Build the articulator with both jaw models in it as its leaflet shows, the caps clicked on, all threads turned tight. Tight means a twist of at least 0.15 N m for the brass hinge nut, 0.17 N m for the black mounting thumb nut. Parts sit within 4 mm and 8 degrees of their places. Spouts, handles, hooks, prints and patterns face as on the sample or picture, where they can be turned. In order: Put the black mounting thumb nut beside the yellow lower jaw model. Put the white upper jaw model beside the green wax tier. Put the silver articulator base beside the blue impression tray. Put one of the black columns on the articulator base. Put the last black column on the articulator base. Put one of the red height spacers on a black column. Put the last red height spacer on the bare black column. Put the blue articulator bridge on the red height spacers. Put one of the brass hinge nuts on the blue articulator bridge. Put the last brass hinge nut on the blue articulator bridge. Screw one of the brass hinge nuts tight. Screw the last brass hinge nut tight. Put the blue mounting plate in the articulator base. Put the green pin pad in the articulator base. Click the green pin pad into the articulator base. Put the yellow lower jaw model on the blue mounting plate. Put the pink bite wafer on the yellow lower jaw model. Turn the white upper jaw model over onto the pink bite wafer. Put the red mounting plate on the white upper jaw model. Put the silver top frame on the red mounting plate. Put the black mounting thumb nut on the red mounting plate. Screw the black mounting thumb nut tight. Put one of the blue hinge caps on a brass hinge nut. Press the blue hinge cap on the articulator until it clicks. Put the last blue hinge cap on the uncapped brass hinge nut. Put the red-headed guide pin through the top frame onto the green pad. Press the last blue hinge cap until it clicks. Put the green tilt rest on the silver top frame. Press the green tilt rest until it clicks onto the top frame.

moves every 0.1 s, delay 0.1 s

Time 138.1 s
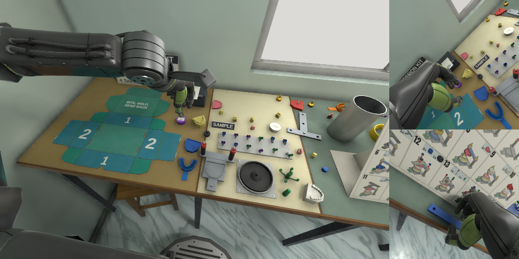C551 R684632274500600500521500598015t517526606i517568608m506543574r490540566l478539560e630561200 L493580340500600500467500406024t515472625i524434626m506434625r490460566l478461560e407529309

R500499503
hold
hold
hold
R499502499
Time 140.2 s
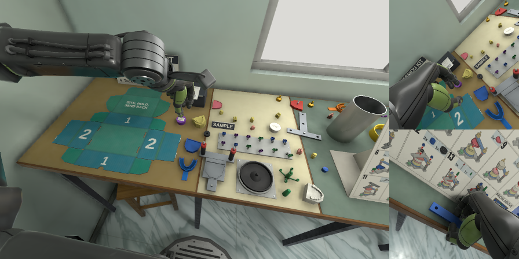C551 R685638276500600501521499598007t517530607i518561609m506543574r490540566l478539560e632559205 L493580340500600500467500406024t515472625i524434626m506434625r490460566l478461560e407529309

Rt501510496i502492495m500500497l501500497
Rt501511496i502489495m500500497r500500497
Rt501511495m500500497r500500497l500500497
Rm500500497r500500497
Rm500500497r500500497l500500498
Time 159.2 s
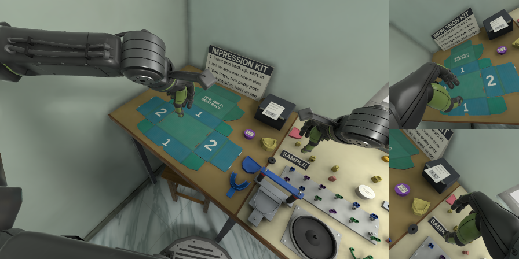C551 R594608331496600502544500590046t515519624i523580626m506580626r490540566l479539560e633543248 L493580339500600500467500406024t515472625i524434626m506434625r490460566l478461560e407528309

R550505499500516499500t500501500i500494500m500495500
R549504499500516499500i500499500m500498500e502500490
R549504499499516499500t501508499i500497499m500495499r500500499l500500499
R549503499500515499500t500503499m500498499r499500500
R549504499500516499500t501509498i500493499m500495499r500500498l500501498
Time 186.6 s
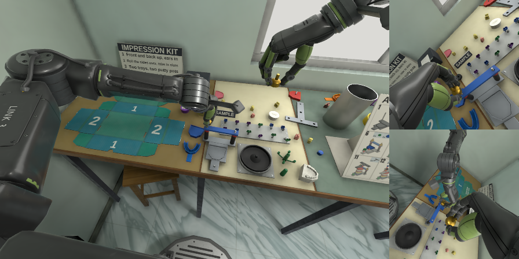C551 R551558342500600501402499522017t514529625i524561626m505561626r490543556l478542551e613528278 L512608352499600500469500405016t515468624i524437625m506435625r490457555l478458551e429544320

hold
L499500498
L498501498501500500500
L498503498
L498503499
L499503499
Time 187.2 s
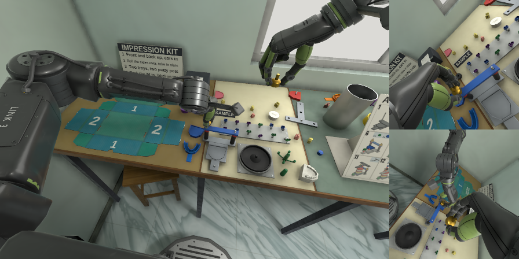C551 R551558342500600501402499522017t514529625i524561626m505561626r490543556l478542551e613528278 L512610352499600501469500405016t515468624i524437625m506435625r490457555l478458551e429545320

L499503499
L500503499
L499503499
L499504499
L499503499
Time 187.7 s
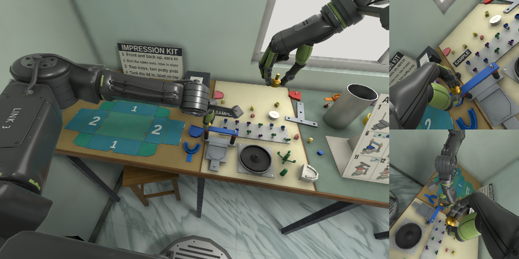C551 R551558342500600501402499522017t514529625i524561626m505561626r490543556l478542551e613528278 L512612352499600501469500405016t515468624i524437625m506435625r490457555l478458551e429547320

hold
hold
hold
R497505499500498500500 L500499499t500494498i500503499m500503499
R495512500500496500500 L500498499t501500500i500501500m500501500
R491524502500493500500 L499494499t500502500i500498500m500498500
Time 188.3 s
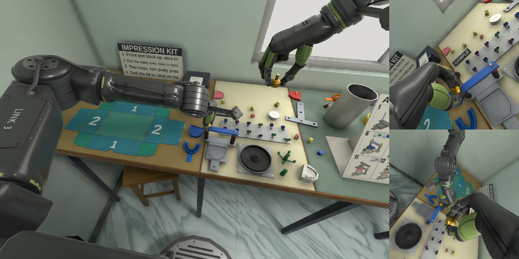C551 R551560342500600501402499519017t514529625i524561626m505561626r490543556l478542551e613530279 L512613352499600501469501405017t514468624i524437625m506435625r490457555l478458551e429547321

R488534504500491500500 L499488499t500504500i500495500m500496500
R486541504500489500500e490518515 L499478499500501500500t500506500i500494500m500494500r500501502l500501502
R486543504501488500500e488518516 L498471497501503501500t500494500i500505500m500503501r500503511l501502508
R485544504501487500500e487522515 L494470491502506504500t500494500i500505500m500504501l501502508
R485545503500487500500e484523516 L489476482502509507500i500506500
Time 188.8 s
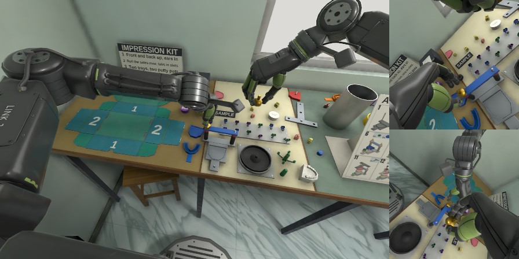C551 R544581345500600501400500500017t514529625i524561626m505561626r490543556l478542551e608540286 L511603351498600502465501406022t515470625i524435626m506433626r490459562l479460556e427541320

R486544503500488499500 L484487473503511508500t500494500i500506500m500506500e488485495
R487542503500489499500 L480501467504513508500t500495500m500506500e486491494
R490535503501492500500 L481517470505514508500t500495500i499506500m500506500
R494529501500495500500 L485532476506514509500t500494500i499506500m500506500
R497517501 L490538482506513508500t500495500i500506500m500506500
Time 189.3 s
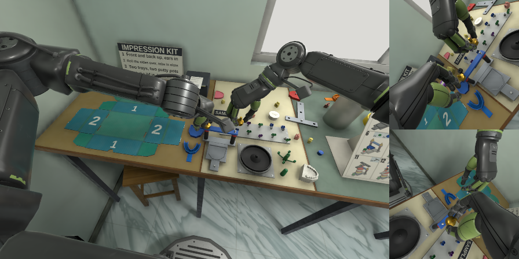C551 R538603347501600501402501480017t514529625i524561626m505561626r490543556l478542551e600551293 L503603337485598512445501417004t515462625i524443626m506441626r490460566l479461559e421539318

R500510499500499500500 L494540485505512507500t500496499i500505499m500506499
L496532489503509505500t500497499m500502499
R500500499 L497520493502506503500t501493497i499504498m500503498r500500499l500500499e503510501
L498509496502503502500t501489496i499505498m500504498r500500497l500500497e504503501
Lt501492498i499504499m500503499l501500497
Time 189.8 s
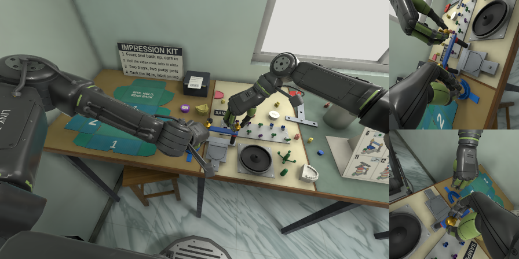C551 R538608347500600500402501479017t514529625i524561626m505561626r490543556l478542551e599552293 L499620332477595522431501428000t515457624i524449625m506447625r490460566l479461559e422547318

Lt500497499i499502499m500501499r500500497
Li499502499r500500497l500500498
Lm500501499
Lt501496499r500499498l500499498
R499498499 Ll500499499
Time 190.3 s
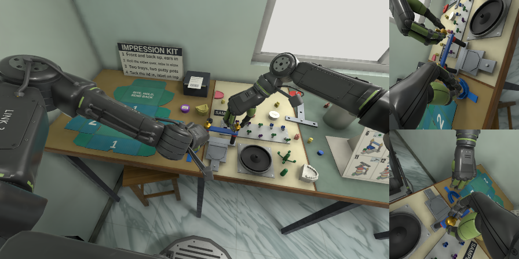C551 R538608347500600500402501479017t514529625i524561626m505561626r490543556l478542551e599552293 L499620332477595523431500428000t515457624i524448625m507447624r490460561l479460555e423546319

R498498499
hold
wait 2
R500500499
R499501498
R499502498
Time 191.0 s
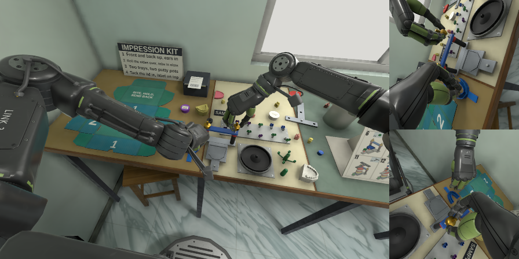C551 R537608347500600500402501479017t514529625i524561626m505561626r490543556l478542551e599552293 L499620332477595523431501428000t515456624i524448625m507447625r490459561l478460555e423546318

R500503499
R500503499501500501500
R500503499
R500503499500500500500
R500503499
